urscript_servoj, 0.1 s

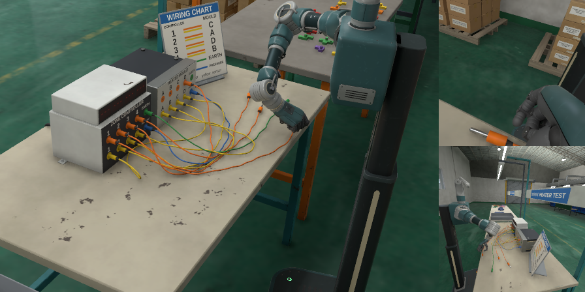R joints 74 47 -123 119 -88 86 89, 214 -229 882, -6 -46 -89, -99 12 1, 14, tips 17 27 106, 17 67 108, 6 44 74, -10 40 66, -22 39 60. Torso joints 802. Base. Camera 108 1688 1948, 16 -83 -53, -97 -24 7
servoj([1.2890, 0.8198, -2.1501, 2.0729, -1.5280, 1.4992, 1.5562])
rq_move(219)
set_thumb([0.017, 0.027, 0.106])
set_index([0.017, 0.067, 0.108])
set_middle([0.006, 0.044, 0.074])
set_ring([-0.010, 0.040, 0.066])
set_little([-0.022, 0.039, 0.060])
set_torso([0.802])
set_base([0.000, 0.000, 0.0000])

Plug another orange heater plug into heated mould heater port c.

servoj([1.2584, 0.8269, -2.1686, 2.0373, -1.5674, 1.4786, 1.5183])
set_thumb([0.016, 0.027, 0.107])
set_index([0.017, 0.067, 0.107])
set_base([0.000, 0.000, -0.0002])
